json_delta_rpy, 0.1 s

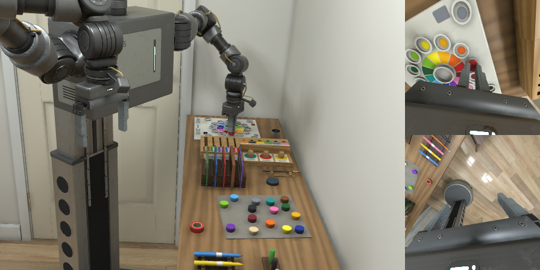R 360 -348 406, 0 0 -100, 0 -100 0, 110. L 91 638 42, 0 0 -100, 3 -100 0, 13. Base. Camera 1106 -1029 833, -53 75 -39, 81 59 5

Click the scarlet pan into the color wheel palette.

{"left": {"position": {"x": 0.2, "y": -0.2, "z": -1.5}}}
